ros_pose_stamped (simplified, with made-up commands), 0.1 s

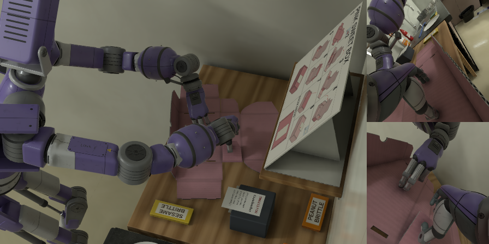R 685 -39 870, 29 6 -96, 16 98 11, 32, tips 17 14 108, 16 78 107, 6 43 74, -10 40 66. L 596 50 858, 22 -3 -98, 1 100 -3, 77, tips 14 0 124, 22 -91 126, 6 -93 126, -10 -41 64. Base. Camera 418 -1266 2304, 6 68 -73, 99 -13 -4
right_pose: {position: {x: 0.6849, y: -0.0394, z: 0.8704}, orientation: {x: 0.089, y: 0.985, z: 0.043, w: 0.141}}
right_gripper: {position: 0.0318}
right_thumb: {thumb_x: 0.0172, thumb_y: 0.0137, thumb_z: 0.1076}
right_index: {index_x: 0.0160, index_y: 0.0776, index_z: 0.1072}
right_middle: {middle_x: 0.0064, middle_y: 0.0434, middle_z: 0.0738}
right_ring: {ring_x: -0.0102, ring_y: 0.0402, ring_z: 0.0658}
left_pose: {position: {x: 0.5956, y: 0.0499, z: 0.8577}, orientation: {x: 0.001, y: 0.994, z: -0.013, w: 0.110}}
left_gripper: {position: 0.0765}
left_thumb: {thumb_x: 0.0135, thumb_y: -0.0004, thumb_z: 0.1244}
left_index: {index_x: 0.0225, index_y: -0.0911, index_z: 0.1255}
left_middle: {middle_x: 0.0061, middle_y: -0.0928, middle_z: 0.1256}
left_ring: {ring_x: -0.0100, ring_y: -0.0408, ring_z: 0.0641}
base: {forward: 0.0000, left: 0.0000, turn_left: 0.000}

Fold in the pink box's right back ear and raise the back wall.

right_pose: {position: {x: 0.6879, y: -0.0400, z: 0.8674}, orientation: {x: 0.090, y: 0.985, z: 0.043, w: 0.143}}
right_gripper: {position: 0.0301}
right_thumb: {thumb_x: 0.0160, thumb_y: 0.0154, thumb_z: 0.1067}
right_index: {index_x: 0.0157, index_y: 0.0775, index_z: 0.1071}
right_middle: {middle_x: 0.0064, middle_y: 0.0437, middle_z: 0.0734}
right_ring: {ring_x: -0.0102, ring_y: 0.0402, ring_z: 0.0659}
left_pose: {position: {x: 0.5953, y: 0.0520, z: 0.8378}, orientation: {x: 0.002, y: 0.995, z: -0.005, w: 0.103}}
left_gripper: {position: 0.0758}
left_thumb: {thumb_x: 0.0154, thumb_y: -0.0016, thumb_z: 0.1248}
left_index: {index_x: 0.0236, index_y: -0.0921, index_z: 0.1260}
left_middle: {middle_x: 0.0060, middle_y: -0.0922, middle_z: 0.1256}
left_ring: {ring_x: -0.0099, ring_y: -0.0409, ring_z: 0.0636}
